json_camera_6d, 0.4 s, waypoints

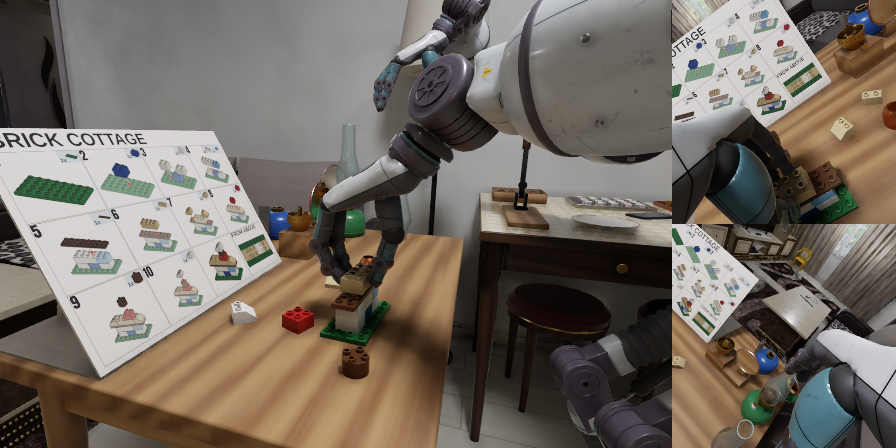R 179 -289 937, -1 97 23, -100 -3 8, 119, tips 21 -14 152, 30 130 154, 6 130 155. L 30 65 548, -3 97 24, 92 11 -37, 25, tips 21 -32 153, 33 -78 154, 9 -78 153. Camera 1024, 1 -97 -23
{"right": {"position": [0.179, -0.289, 0.937], "rotation": [-0.083, 0.224, -0.971, -0.996, -0.032, 0.078], "gripper": 0.119, "thumb": [0.021, -0.014, 0.152], "index": [0.030, 0.130, 0.154], "middle": [0.006, 0.130, 0.155]}, "left": {"position": [0.030, 0.065, 0.548], "rotation": [0.384, -0.208, 0.900, 0.923, 0.114, -0.368], "gripper": 0.025, "thumb": [0.021, -0.032, 0.153], "index": [0.033, -0.078, 0.154], "middle": [0.009, -0.078, 0.153]}}

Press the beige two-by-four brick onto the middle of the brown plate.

{"right": {"position": [0.177, -0.288, 0.938], "rotation": [-0.083, 0.224, -0.971, -0.996, -0.029, 0.079], "gripper": 0.119, "thumb": [0.021, -0.014, 0.152], "index": [0.030, 0.130, 0.154], "middle": [0.006, 0.130, 0.155]}, "left": {"position": [0.030, 0.060, 0.546], "rotation": [0.385, -0.210, 0.899, 0.923, 0.105, -0.371], "gripper": 0.010, "thumb": [0.026, -0.067, 0.141], "index": [0.031, -0.060, 0.148], "middle": [0.008, -0.062, 0.147]}}
